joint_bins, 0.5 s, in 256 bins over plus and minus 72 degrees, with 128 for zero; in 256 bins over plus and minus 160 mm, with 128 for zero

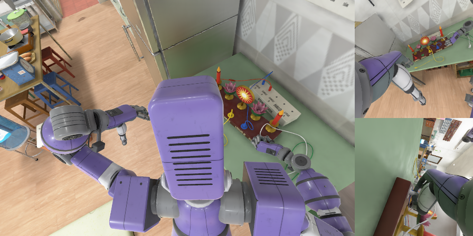R joints -11 50 19 119 121 -35 -154, 415 -287 48, 92 9 -38, -10 100 0, 1, tips 16 35 105, 18 57 108, 7 44 63, -10 42 56. L joints 126 67 -22 130 124 -111 42, 267 218 429, 0 0 -100, -82 57 0, 96, tips 15 12 123, 21 -106 124, 4 -106 125, -13 -107 122. Torso joints 396. Base. Camera 28 -32 924, 49 19 -85, 8 -98 -17

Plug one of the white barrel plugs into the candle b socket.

128 128 128 128 128 128 128 11 125 115 134 125 143 136 128 128 128 128 128 128 128 128 128 128 128 128 128 255 128 128 128 128 128 128 128 128 128 128 128 128 128 128 128 128
